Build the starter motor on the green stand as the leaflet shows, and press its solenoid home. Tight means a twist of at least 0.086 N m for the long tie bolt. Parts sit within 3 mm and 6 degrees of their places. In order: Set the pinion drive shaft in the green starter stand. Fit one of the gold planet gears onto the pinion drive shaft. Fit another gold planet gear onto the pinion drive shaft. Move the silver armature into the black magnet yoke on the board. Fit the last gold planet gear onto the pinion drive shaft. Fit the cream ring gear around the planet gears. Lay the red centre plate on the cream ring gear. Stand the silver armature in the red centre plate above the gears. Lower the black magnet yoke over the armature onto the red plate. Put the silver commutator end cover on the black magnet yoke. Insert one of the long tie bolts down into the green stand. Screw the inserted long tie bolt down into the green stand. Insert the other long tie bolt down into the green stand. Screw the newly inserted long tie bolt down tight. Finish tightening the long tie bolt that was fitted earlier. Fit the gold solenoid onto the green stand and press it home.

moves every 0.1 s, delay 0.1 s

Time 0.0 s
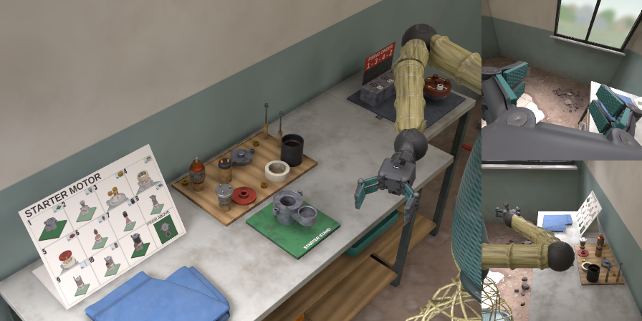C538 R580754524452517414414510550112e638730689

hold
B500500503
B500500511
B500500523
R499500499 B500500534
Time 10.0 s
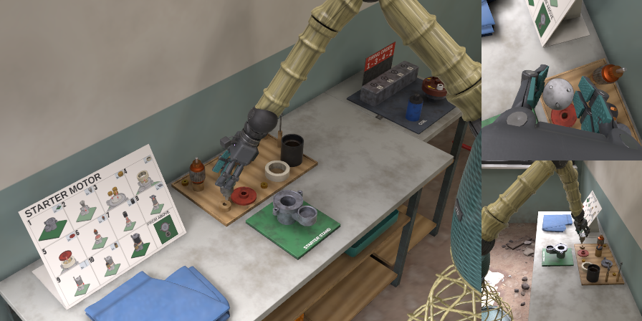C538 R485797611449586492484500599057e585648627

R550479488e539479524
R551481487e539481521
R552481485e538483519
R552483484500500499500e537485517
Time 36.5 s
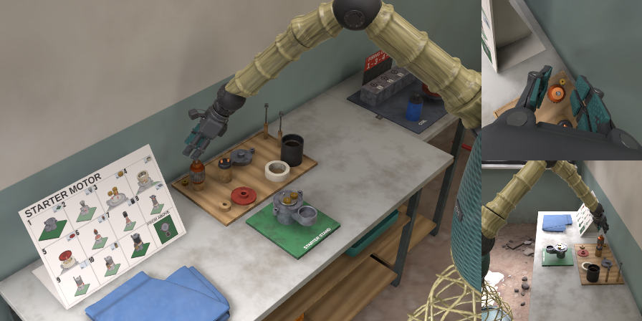C538 R458795638446584503505500600045e567660603

hold
R500506500
R500513500
R500520501
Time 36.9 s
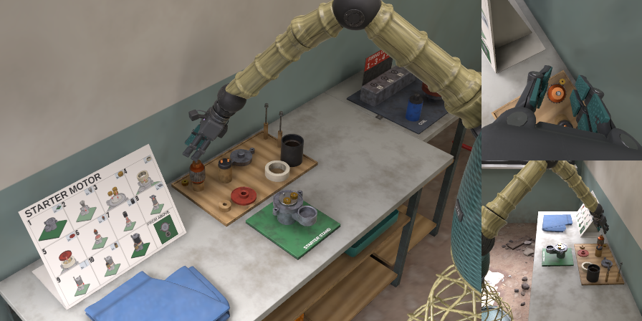C538 R458798638446584503505500600045e567662605

R500521501
R501518499
R501512499
R500505499
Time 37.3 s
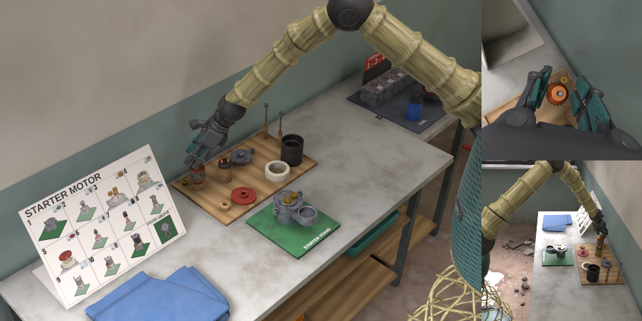C538 R458806638446584503505500600045e565666612

hold
hold
R501500500500500500470
hold
hold
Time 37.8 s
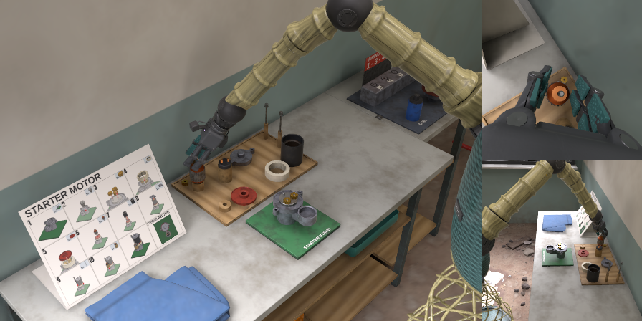C538 R458806638446584503505500600039e565666613

hold
hold
hold
R500491499
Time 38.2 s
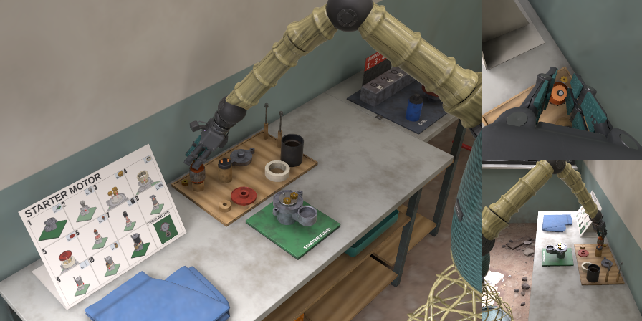C538 R458806638446584503505500600027e565666613

R500480499
R500464500
R501453499
R506446501500502500500
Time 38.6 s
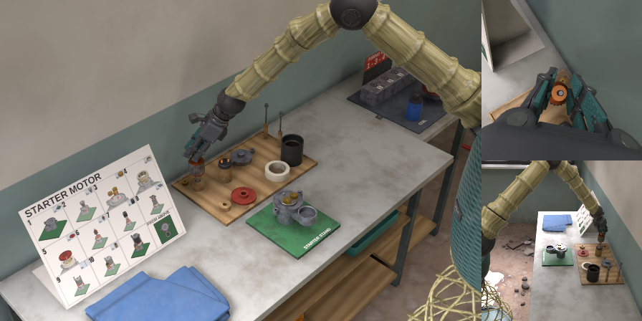C538 R458794638446584502505500600027e568660603

R511446504500504500500
R520452509501505501500
R530461513501507501500
R539473517500508500500
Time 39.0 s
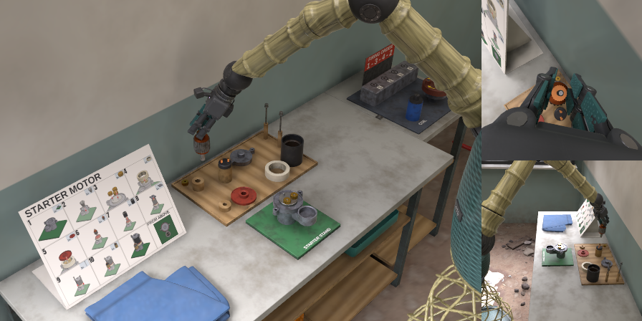C538 R467774642446584507512500599027e578648592

R545484520500508500500
R547493521500507500500
R548498521499507500500
R549499521499508500500
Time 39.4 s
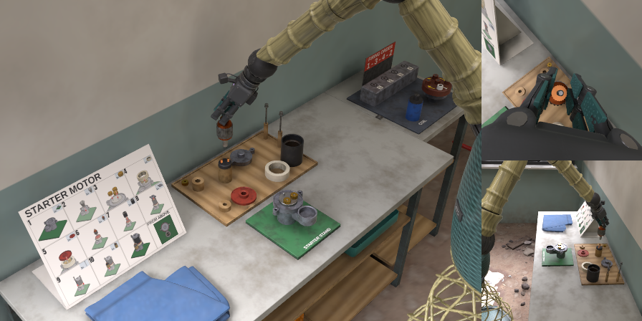C538 R486771651447584513523500597027e590637599

R549499520500508500500
R549499520500508499500
R549500520500507499500
R548500520500507500500
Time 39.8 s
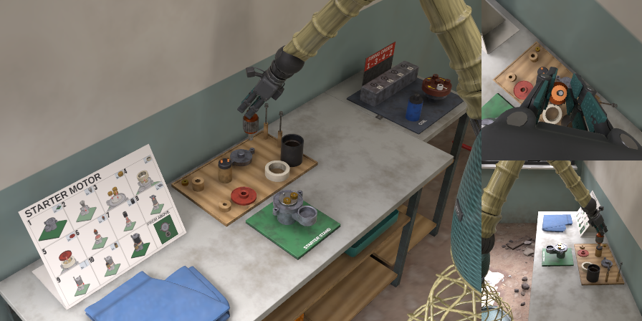C538 R507771661449584519535499594027e604629613

R549501521499508500500
R549502521499508500500
R547505519500507500500
R543512516500505500500
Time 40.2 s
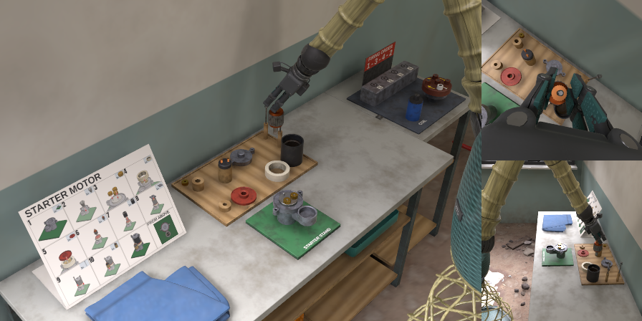C538 R528772671451584525545500589027e624627636

R537518515499503499500
R523520509499502499500
R510517502
R504509499500500500500
